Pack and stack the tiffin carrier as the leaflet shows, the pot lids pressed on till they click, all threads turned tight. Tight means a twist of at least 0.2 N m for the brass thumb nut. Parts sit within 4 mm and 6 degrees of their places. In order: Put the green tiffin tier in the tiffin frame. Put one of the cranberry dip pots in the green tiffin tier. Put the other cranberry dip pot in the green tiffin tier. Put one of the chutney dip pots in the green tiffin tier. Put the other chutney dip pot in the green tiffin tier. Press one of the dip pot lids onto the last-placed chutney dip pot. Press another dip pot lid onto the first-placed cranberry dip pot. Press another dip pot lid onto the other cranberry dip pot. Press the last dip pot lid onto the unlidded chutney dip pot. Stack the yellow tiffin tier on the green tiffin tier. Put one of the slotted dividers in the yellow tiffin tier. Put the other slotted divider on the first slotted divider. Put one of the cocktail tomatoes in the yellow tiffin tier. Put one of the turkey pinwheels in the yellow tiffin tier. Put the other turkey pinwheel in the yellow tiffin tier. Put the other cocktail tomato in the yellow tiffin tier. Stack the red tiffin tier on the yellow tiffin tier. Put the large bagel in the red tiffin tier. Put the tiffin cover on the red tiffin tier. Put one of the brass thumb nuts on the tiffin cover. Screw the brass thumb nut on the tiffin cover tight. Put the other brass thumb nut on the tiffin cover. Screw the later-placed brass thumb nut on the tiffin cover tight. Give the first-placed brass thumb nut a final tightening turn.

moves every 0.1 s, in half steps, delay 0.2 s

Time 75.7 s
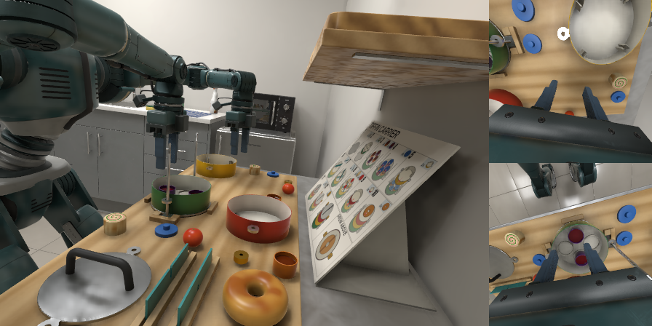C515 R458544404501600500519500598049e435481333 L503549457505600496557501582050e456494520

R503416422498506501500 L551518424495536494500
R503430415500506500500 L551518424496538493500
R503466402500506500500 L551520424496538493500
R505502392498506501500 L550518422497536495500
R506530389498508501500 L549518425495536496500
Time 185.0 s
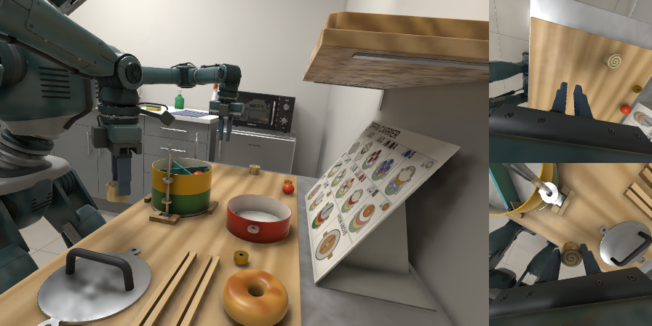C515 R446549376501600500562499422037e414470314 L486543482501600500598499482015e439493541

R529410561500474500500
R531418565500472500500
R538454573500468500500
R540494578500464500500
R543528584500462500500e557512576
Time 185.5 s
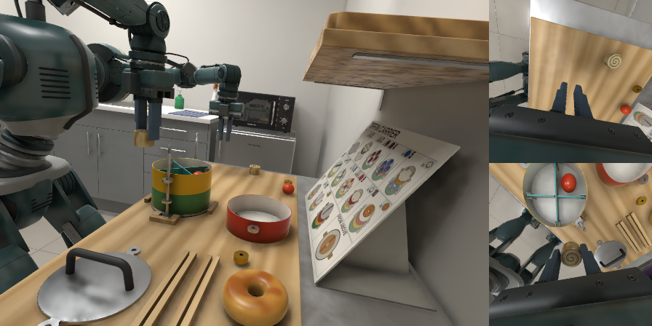C515 R454526392500600500579500439037e422462327 L486543482501600500598499482015e439494541

R543542584502460499500e555522580
R541550584502460499500
R540550581501464497500
R533546564501472497500
R523540544502480499500
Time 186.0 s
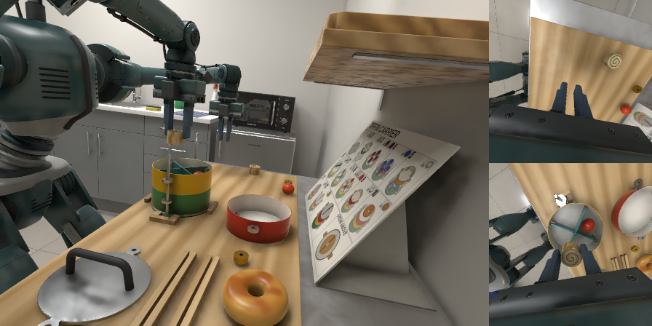C515 R465534413500600499595500470037e436468348 L486543482501600500598499482015e439494541

R513532520500490500500
R505522506
hold
R500504500
hold
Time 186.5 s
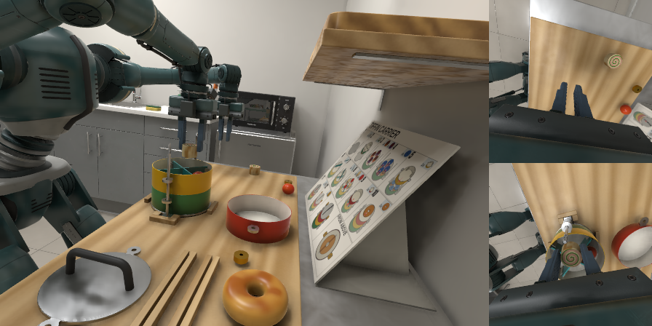C515 R469542421500600499598500482037e440473354 L487543482501600500598499482015e439494541

hold
hold
R500518500502498499500
R500538500
R500550500
R501548502
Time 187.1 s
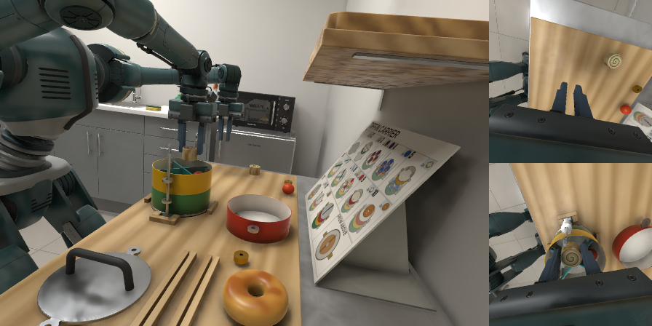C515 R469546421500600500598500483037e440475354 L486543482501600500598499482015e439494541

R500538500
R500524500
R500516500
R502514499
hold
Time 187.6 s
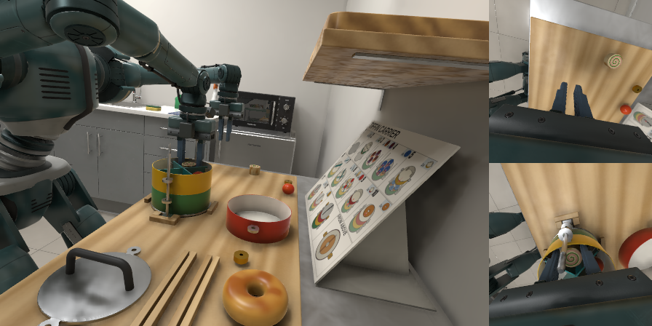C515 R469555421501600500599500483037e442479355 L486543482501600500598499482015e439494541

R500502500
hold
hold
R500500500500500500510 L521510505498500501536
R500496500500500500507 L541520510494500501500
R500478500 L566534515489500501500
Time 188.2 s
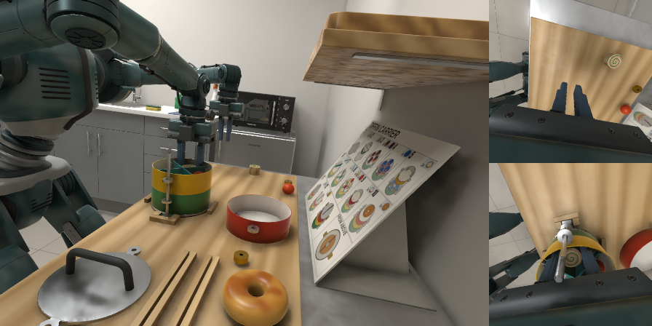C515 R469556421501600500599499483041e442480355 L488544482501600499598499482017e439494540

R499454498 L583542520488500502500
R500426491e485458488 L593546524488500502500e532514470
R498410479 L593546524487502500500e537512463
R495418446 L577542519488502499500
R490438415 L555538514491500500500
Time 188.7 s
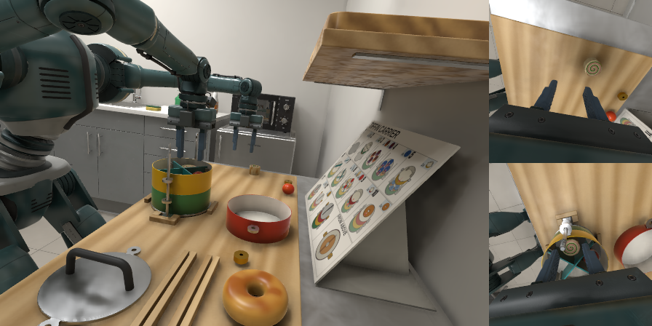C515 R469542419501600500598499483044e439472352 L509554487498599488598500482051e446497534

R490450397e458476409 L531528507
R488456394e452480412 L510520502
R489464391e449490414 L501510502
R488476389e443500417
R490498388
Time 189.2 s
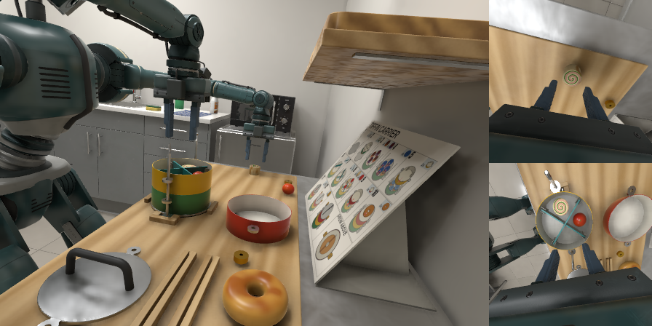C515 R466529394501600501598499483044e428467330 L516561489498599484598499482051e449500530

R490518388
R490530388
R490532388
R488534389
R488534389e437530447
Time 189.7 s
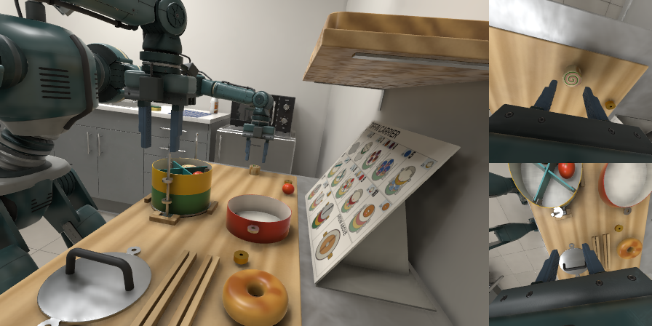C515 R463532366501600501598499483044e412474310 L516561489498599484598499482051e449500530

R489534391e436528454
R491532395
R491530412
R494528436
R496524466
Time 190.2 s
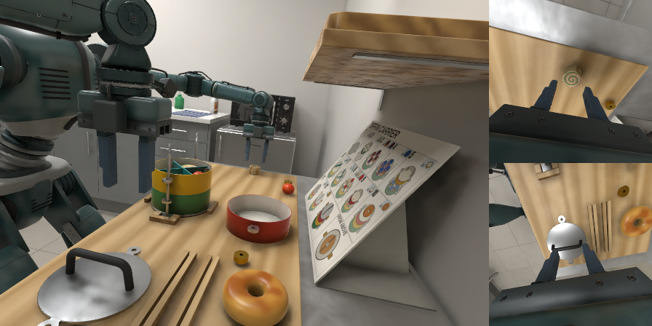C515 R460541339501600501599500483044e397482299 L516561489498599484598499482051e449500530

R499518489
R500510500
hold
hold
hold
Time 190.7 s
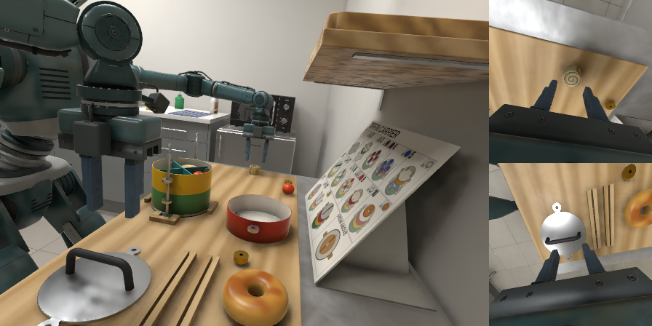C515 R460545334500600500598500483044e395485297 L516561489498599484598499482051e449500530

L502512499
L501526497
L499532498
L500528500
L500522500
L500514500
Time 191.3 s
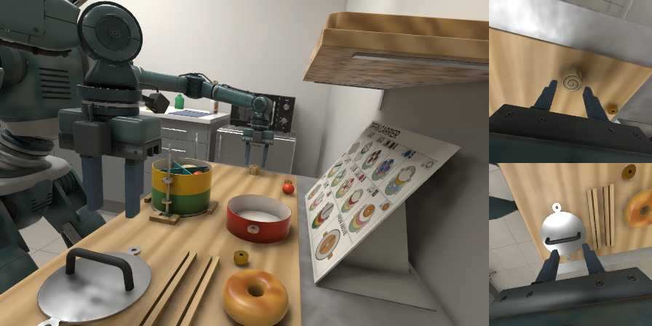C515 R460545335500600500598500483044e395485297 L516566489498599484598499482051e450503530

L500506500
hold
L500502500502500499496
hold
L500500500500500500496
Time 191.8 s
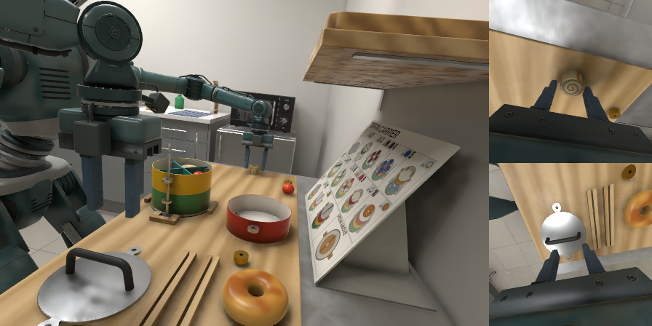C515 R460545335500600500599500483044e395485297 L516568489498599485598499482047e450503529

hold
L500500500500500500496
L500500500
L500500500500500500496
hold
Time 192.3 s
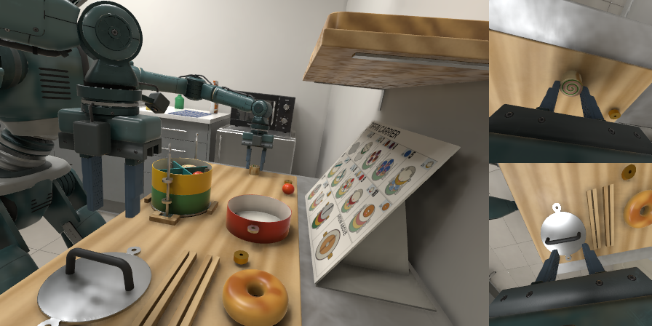C515 R460545335500600500599500483044e395485297 L516568489498599485598499482039e450503529

L500500500500500500496
hold
L500500500500500500506
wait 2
L499480498
L495458491
L483442468
L471442443
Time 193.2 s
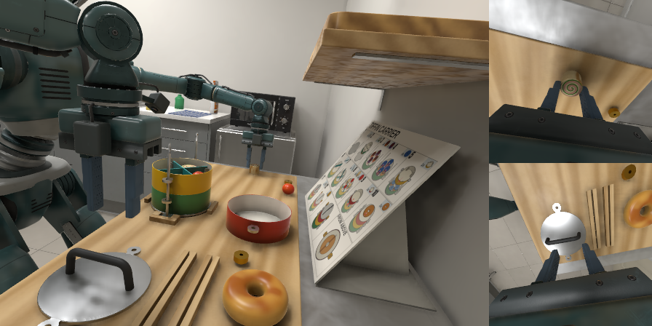C515 R460545335500600500599500483044e395485297 L516564488498599485598499482037e450502530

L460444426
L455448417498500501500
L453450414e511474486
L453452414
L453450414
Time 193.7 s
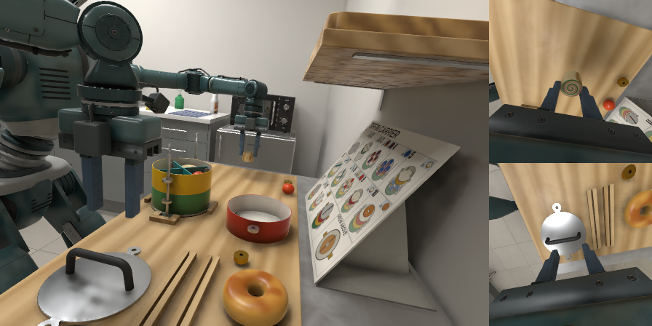C515 R460545335500600500598500483044e395485297 L506550470499599485598498482037e450497529

L453450414
L453450414
L451450415e522472459
L451450415e522470455
L453450414e520466451
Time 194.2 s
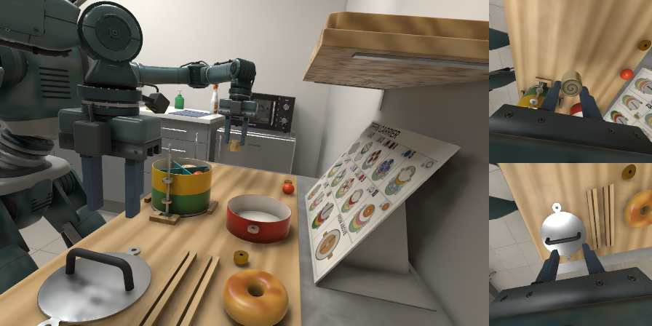C515 R460545335500600500599500483044e395484297 L493537448499599485598499482037e455491521

L453450414
L453454414
L451474413498500501500
L450500411
L450524411e519498432
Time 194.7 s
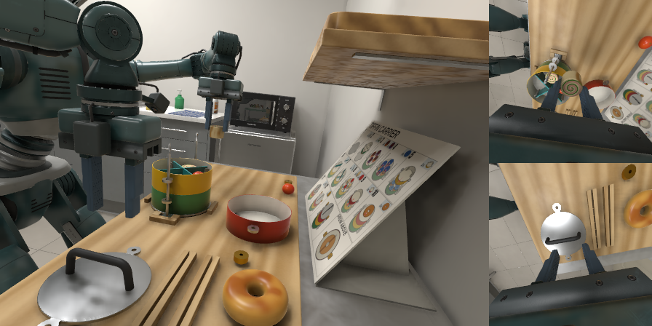C515 R460545335500600500599500483044e395485297 L481526426499599485598498482037e461483506

L452536412e516500431
L453542414e514506427
L456542419e511510429
L462538436e507512440
L475534456e504512460
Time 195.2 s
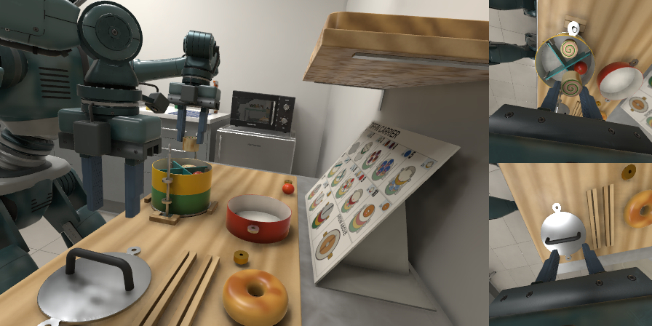C515 R460545334500600500598500483044e395484297 L468535403499599485598499482037e465484487

L487526480
L497520495
hold
hold
hold
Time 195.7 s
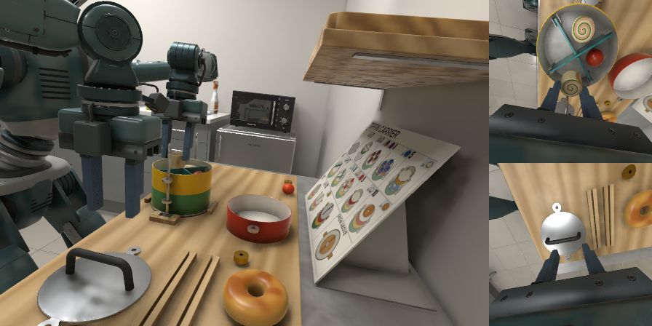C515 R460545335500600500599500483044e395485297 L465541398499599485598499482037e465486482

hold
L500500500
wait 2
L498518501501500502500
L498536501
L499550503501500502500
L499548503
L498538501
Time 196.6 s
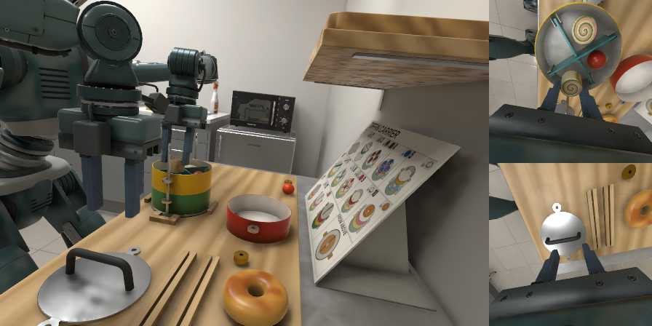C515 R460545335500600500598500483044e395485297 L465546398498599485598499482037e466490482

L500524500
L500516500
L500512500
L500508500
hold
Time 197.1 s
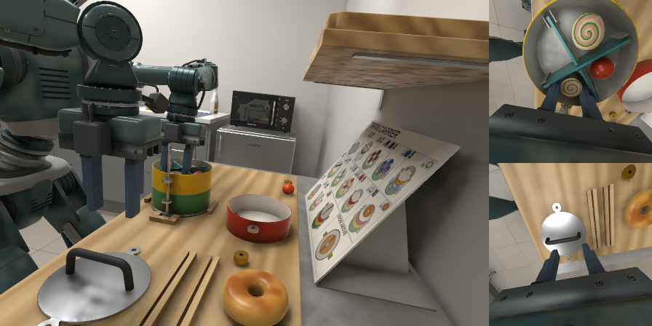C515 R460545334500600500598500483044e395485297 L465554398498599485598500482037e466493482

hold
L500504500500500500510
L500504500500500500507
hold
hold
L500486500
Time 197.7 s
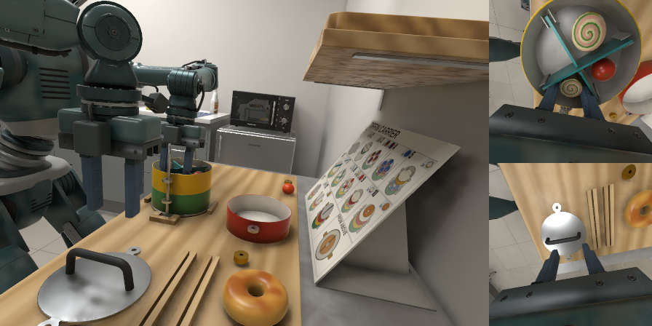C515 R460545335500600500598500483044e395485297 L465555398498599485598499482044e466494481

L500464500e497474499
L505440502500500500505
L512422505500496500500
L533434521498488501500
L566470540498474501500
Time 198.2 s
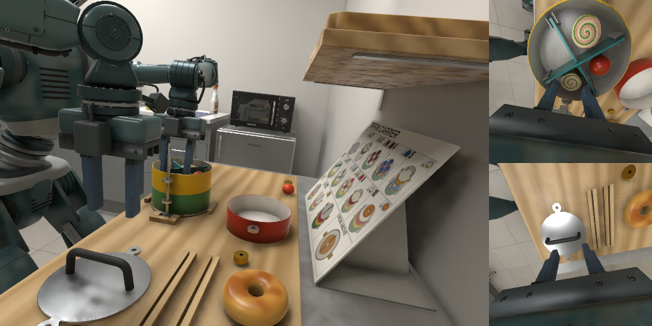C515 R460545334500600500598500483044e395485297 L465546398498599485598499482049e465488482

L592504556498464501500
L599518561497462499500e496508549
L598520560497462499500
L598520560497462499500
L599522561497462499500
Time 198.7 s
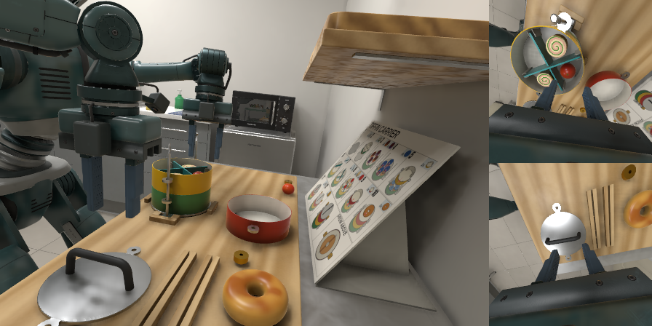C515 R460545335500600500599500483044e395485297 L484542410502598483600500508049e465488493

L599526561496462497500
L597526560496462497500
L597528560498462496500e501512506
L597526560498462496500
L597526558498462496500
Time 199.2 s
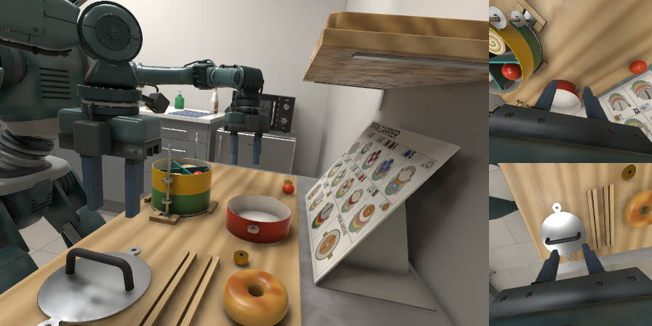C515 R460545335500600500598500483044e395485297 L510548425509598481591500541049e464493499

L597528560497462499500
L596526559496464497500
L584526553498468496500
L566524540500474496500
L543522523499484498500
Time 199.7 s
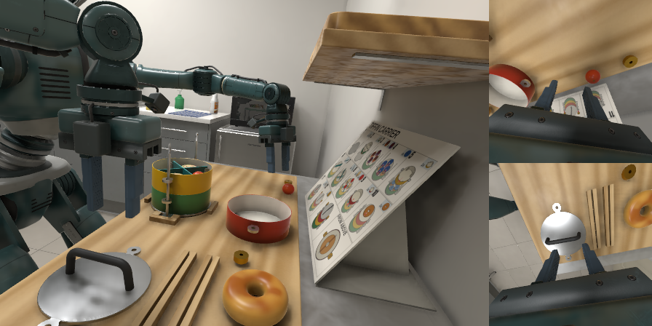C515 R460545335500600500598500483044e395484297 L535554440516597483572500569049e465499494

L520520508499492498500
L505514502
L500506500
hold
hold
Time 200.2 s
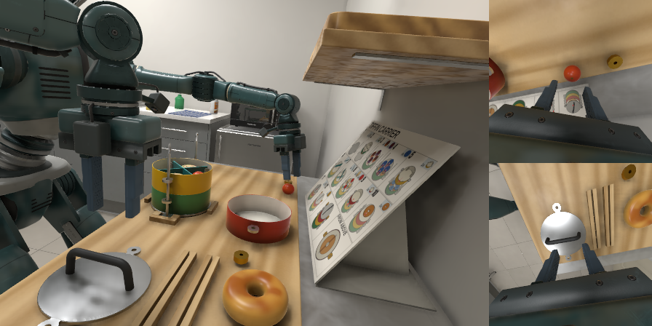C515 R460545335500600500598500483044e395484297 L543559445519597484565500576049e466502490

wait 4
L501516497
L501532497503502501500
L499542498
L500538500
L500530500
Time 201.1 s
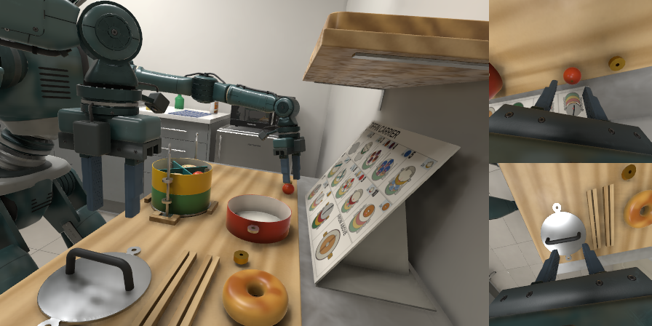C515 R460545335500600500598500483044e395484297 L543563444518597485565499576049e466504488

L500520500
L500510500
hold
hold
L500500500500500500496
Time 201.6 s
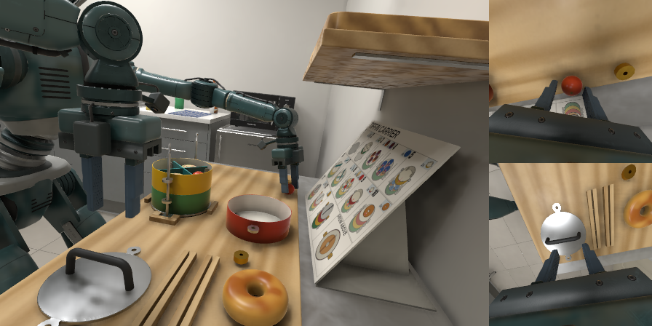C515 R460545335500600500599500483044e395484297 L543569444519597485565499576049e466507487

hold
L500500500500500500496
L500500500500500500496
L500500500500500500496
L500500500500500500496
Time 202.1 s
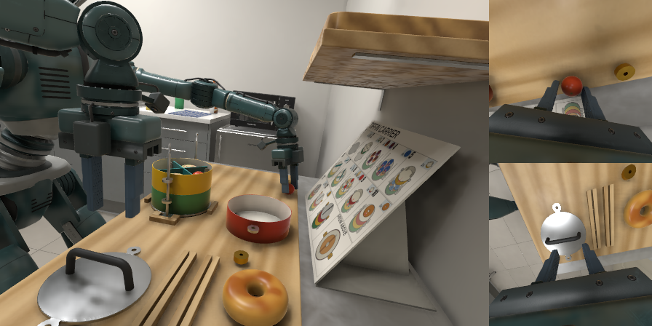C515 R460545335500600500598500483044e395484297 L543569444519597485565499576041e466507487

L500500500500500500496
L500500500500500500496
hold
L500500500500500500496
hold
L500500500500500500496
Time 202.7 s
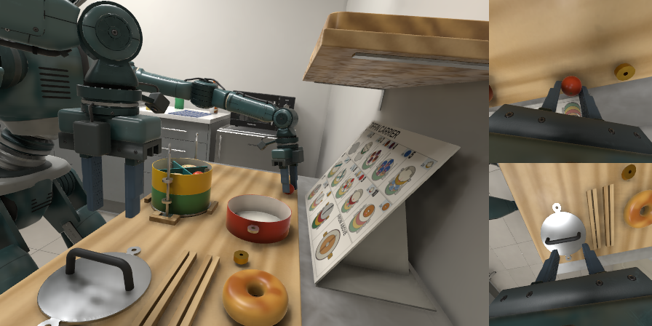C515 R460545335500600500598500483044e395484297 L543569444519597485565499576034e466507487

hold
L500500500500500500506
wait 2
L496478497e498480510
L491458496500502500500e498468519
L482454491499514498500
L471468488500528500500
L462478484500536500500
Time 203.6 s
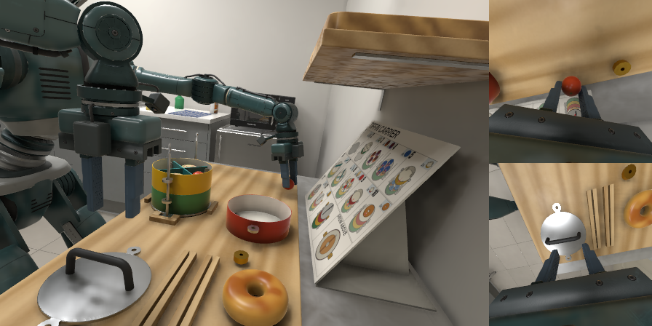C515 R460545334500600500598500483044e395485297 L541563444519597484568499573033e466502491

L457480482499538503500
L454482481499540503500
L453482479500540500500
L453482479500540500500
L454482481500540500500
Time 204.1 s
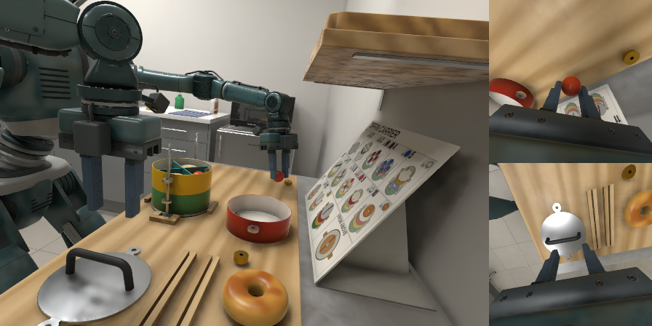C515 R460545335500600500598500483044e395485297 L530558439512597479589499546033e465500498

Re500500500 L454482481501540502500e496488513
L454482481500538500500e498484510
L454482481500538500500
L453484484501538502500
L454482481499540503500
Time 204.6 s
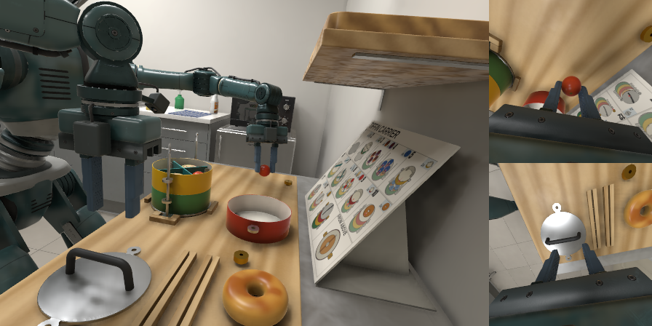C515 R459545334500600500598500483044e395485297 L518553434505597477599498512033e464498502

L454482481498540501500
L454482481500540500500
L453482484500538500500
L452482482500538500500
L455482483500538500500
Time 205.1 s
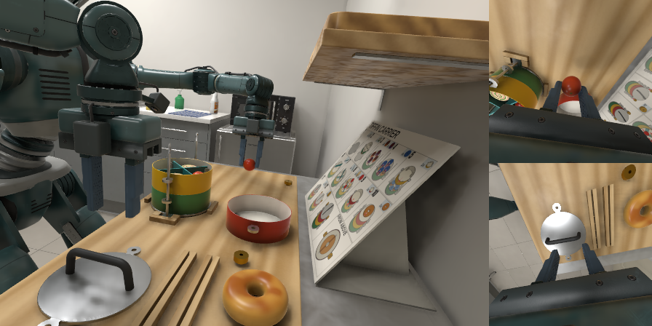C515 R460545335500600500598500483044e395485297 L505549430496597477597499477033e463497503

L455482483501540502500e500488496
L453484484501540502500
L453482484500540500500
L452484482500540500500
L455482483500538500500
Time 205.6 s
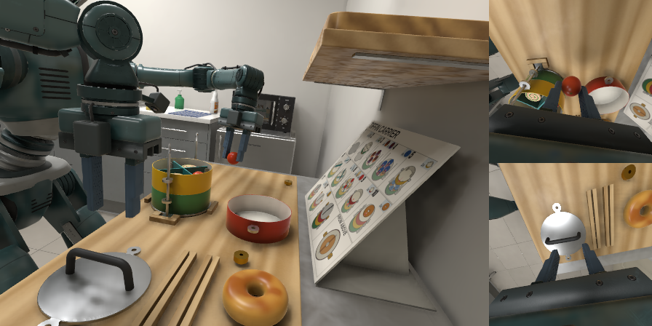C515 R460545335500600500599500483044e395485297 L493544425488597480583499445033e463495502

L455484483500538500500
L455486483500540500500
L453490484501540502500
L455494483501538502500e503494485
L453496484500538500500e503494485
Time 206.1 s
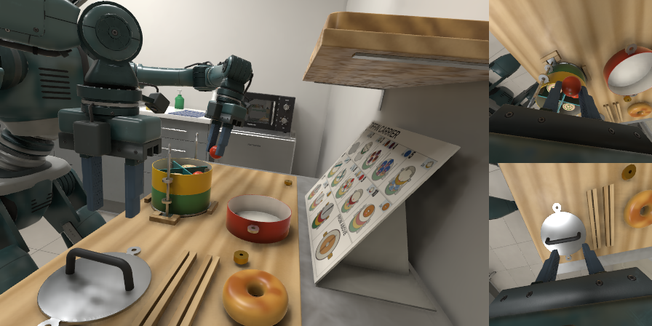C515 R460545335500600500599500483044e395485297 L482541421482597486559500419033e464494499

L454498485500540500500e502492483
L454498485500540500500
L455496483500538500500
L455496483500538500500
L456500484501540502500
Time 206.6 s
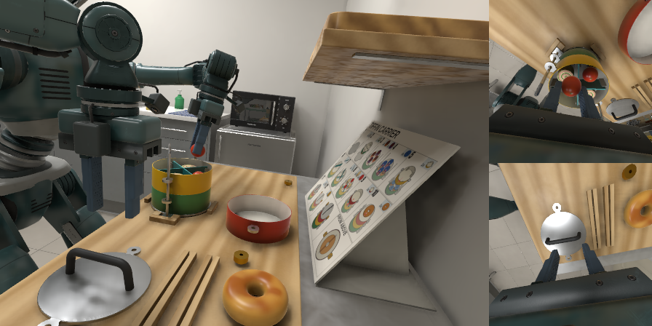C515 R460545334500600500598500483044e395485297 L470540417478597494527500404033e465492494

L456500484501540502500
L456498484498538501500
L458498484498536501500
L467502488500530500500
L476508492500522500500
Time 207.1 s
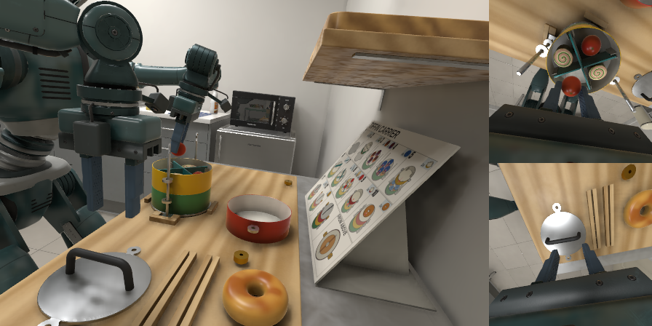C515 R460545335500600500598500483044e395485297 L458540413477597502493500400033e466493488

L487512496500512500500
L495514498
L500510500
hold
hold
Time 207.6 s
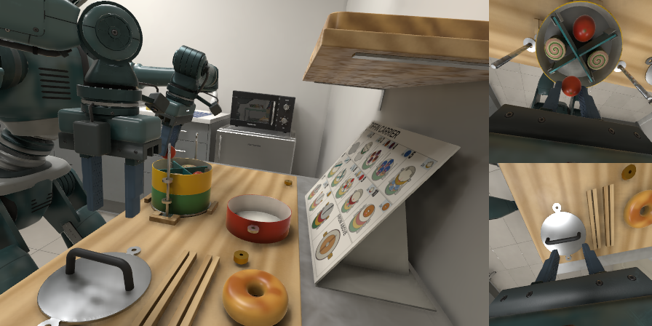C515 R460545335500600500599500483044e395485297 L455542412477597505482500402033e466495485

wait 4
L499518498e500500500
L497538499
L497550499
L500550500
L500538500
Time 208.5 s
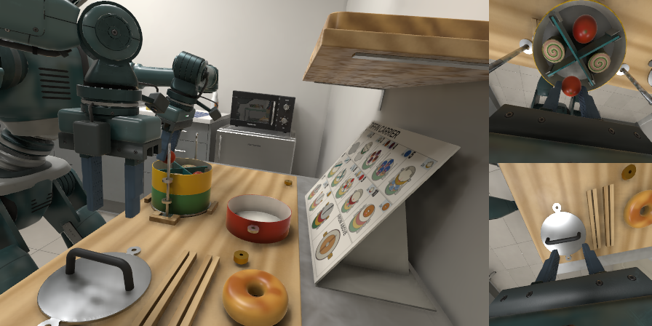C515 R460545334500600500598500483044e395485297 L455547412477597505482500402033e466497485

L500526500
L500516500
L500514500
hold
hold
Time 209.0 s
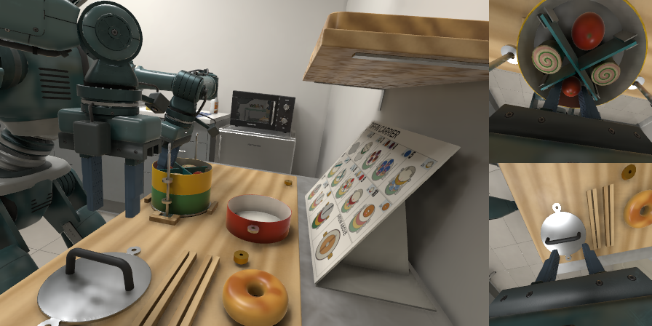C515 R460545335500600500598500483044e395485297 L455555412477597504482500402033e466501485

hold
R512504519500500500496 L500504500500500500510
R526508541 L500500500500500500508
R543512566500500500496e568484535 L500484500
R553514581e580482546 L501460502
